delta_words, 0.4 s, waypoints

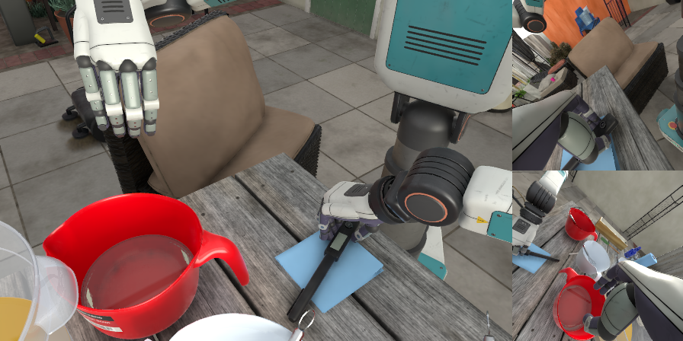R -143 240 396, -12 99 3, 37 7 -93, 45, tips 15 18 122, 21 78 123, 4 78 123, -12 78 119, -28 80 107. L 145 498 429, -1 100 5, 70 4 -72, 19, tips 19 -30 121, 18 -65 123, 4 -63 123, -13 -59 119, -27 -61 108. Camera 525, -1 65 76, 100 1 0

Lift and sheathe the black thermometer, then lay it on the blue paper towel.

R right 0 close 1t500500500i500500500m500500500r500500500l500500500 L down 5 tipaway 0 close 15t500465483i502524493m500511495r501504498l500500500
